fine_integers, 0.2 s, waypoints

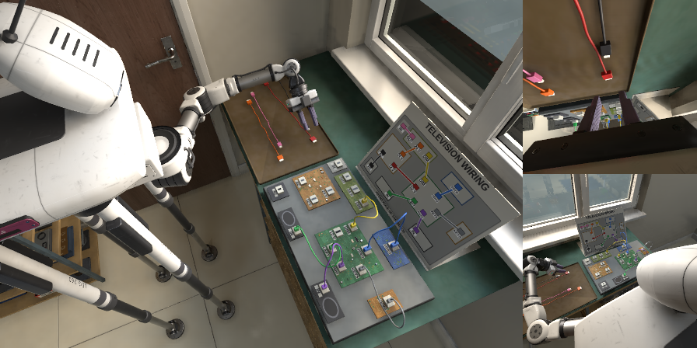R 752 141 75, 5 -67 -74, 100 8 0, 32. Base. Camera 377 -591 1006, 11 54 -83, 93 -36 -11
75236,14149,7514,17116,18524,-6664,3194,0,0,0

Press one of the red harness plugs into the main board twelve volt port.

75265,13935,6658,16948,18565,-6627,3194,-2,-1,-1
